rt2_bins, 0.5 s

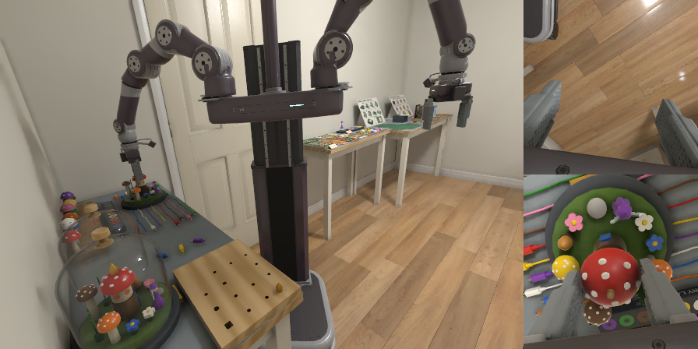R -60 -624 900, 0 1 -100, 79 62 0, 56. L 66 546 1058, 0 0 -100, 0 100 0, 94. Base. Camera 879 25 1199, -94 -10 -32, -8 99 -8

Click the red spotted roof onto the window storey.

0 128 128 124 128 128 128 61 128 128 128 128 128 128 0 128 128 128
